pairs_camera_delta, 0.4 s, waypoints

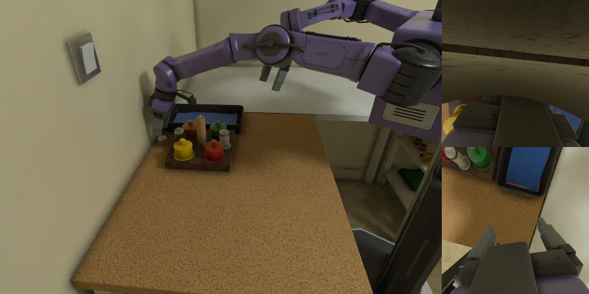R 178 -235 1025, -27 85 44, -31 -51 80, 92. L -210 -66 977, -25 78 57, 19 -54 82, 51. Base. Camera 532, -3 -84 -55

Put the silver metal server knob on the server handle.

L: position x=+2 y=+32 z=+23 | base forward=+0 left=+0 turn_left=+0.0
